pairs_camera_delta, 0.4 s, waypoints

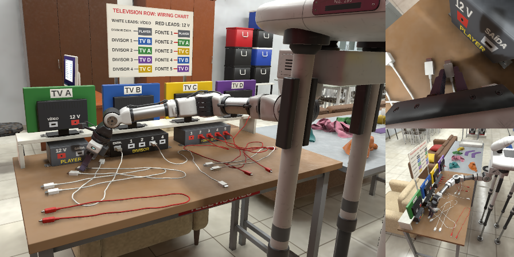R -418 145 1216, -53 83 18, -5 -25 97, 21. Base. Camera 467, 3 -97 -25

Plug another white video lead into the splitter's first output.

position x=+0 y=-1 z=+3 rotation rx=+0.5 ry=+0.4 rz=+0.1 grip=-21 | base forward=+0 left=+0 turn_left=+0.0
